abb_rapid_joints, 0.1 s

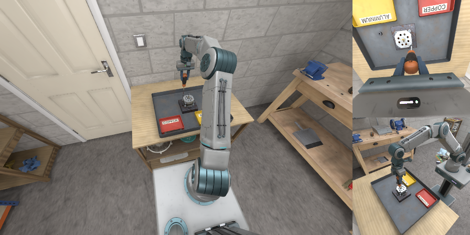R joints 19 45 24 63 -17 76 4, 689 -72 270, -1 1 -100, 1 100 1, 31. Torso joints 552. Base. Camera -3 135 756, 60 -13 -79, -21 -98 0
MoveAbsJ [19.1,45.0,24.1,62.9,-17.0,75.7,3.5], vmax, fine, tool0;
g_MoveTo 30.8;
Set_torso [552.3];
Set_base [0.0,0.0,0.0];

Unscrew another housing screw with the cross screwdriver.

MoveAbsJ [15.9,44.0,17.4,62.9,-11.8,75.0,30.6], vmax, fine, tool0;
g_MoveTo 0.1;
